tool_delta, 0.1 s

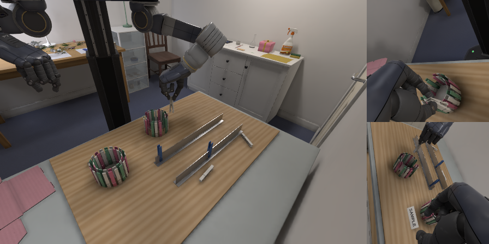R -368 224 423, 0 100 0, 100 0 6, 14, tips 15 26 124, 15 68 125, 7 44 74, -10 41 66, -21 39 59. L -32 309 543, -2 100 0, 99 2 -12, 0, tips 15 -38 123, 17 -55 125, 6 -44 66, -10 -41 58, -21 -40 53. Base. Camera 473, 3 61 79, 100 -4 0

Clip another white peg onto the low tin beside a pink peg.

R500500500500500500501t500501500i499500500m500500500r500500499l500500500 L493457499502500498500t502485495i502515493m500500498r500500499l500499499 B500500500
